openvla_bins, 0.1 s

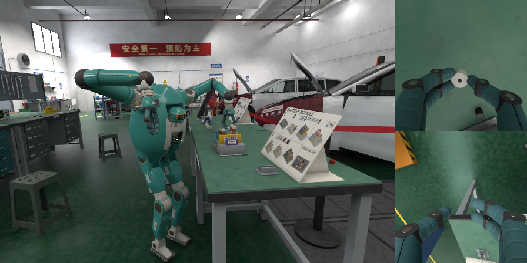R -196 -4 938, 16 98 -11, 13 9 99, 31, tips 0 -25 146, 12 24 147, -12 24 147. L 243 -35 1674, 4 98 17, 86 5 -50, 17, tips 0 17 145, 12 -17 146, -12 -17 146. Base. Camera 378, -3 -98 -19

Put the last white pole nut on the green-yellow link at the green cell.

128 128 128 128 128 128 63 128 128 128 128 128 128 128 128 128 123 123 110 121 112 118 5 128 128 128 128 128 128 128 128 128 128 128 128
